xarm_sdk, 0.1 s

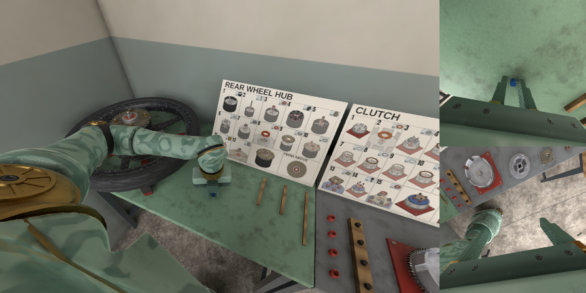R 313 -477 341, 1 1 -100, 1 -100 -1, 110. L 373 231 17, -1 0 -100, 63 -78 -1, 23. Base. Head 35 45. Camera 151 47 530, 58 41 -71, 57 -82 0
right.set_servo_cartesian([313.3, -476.8, 341.1, -179.7, -0.5, 0.4])
right.set_gripper_position(850)
left.set_servo_cartesian([373.4, 230.6, 17.5, -179.6, 0.2, 39.1])
left.set_gripper_position(182)
base.move(0.0, 0.0, 0.0)
head.move(34.9, 45.0)

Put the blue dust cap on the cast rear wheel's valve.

left.set_servo_cartesian([373.7, 230.6, 16.1, -179.7, 0.2, 39.1])
left.set_gripper_position(144)
head.move(34.8, 45.0)
